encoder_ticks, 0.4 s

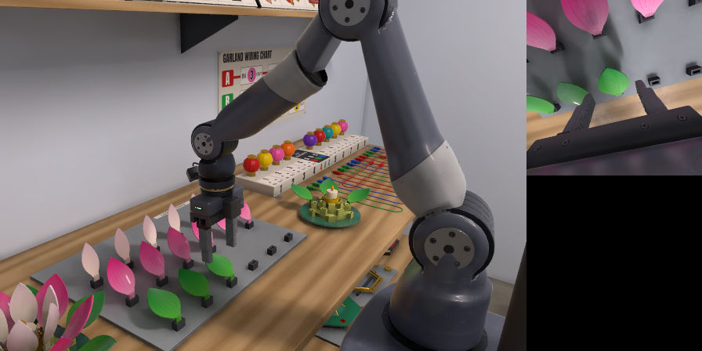R joints -8 34 95 0 53 6, 467 59 84, -5 0 -100, 3 -100 0, 67. Torso joints 470. Base. Camera -26 664 525, 51 -79 -34, -83 -56 4
1957,2437,3130,2052,2656,2120,67,470,0,0,2048

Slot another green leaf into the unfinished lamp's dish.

1958,2444,3129,2051,2650,2119,67,470,0,0,2048
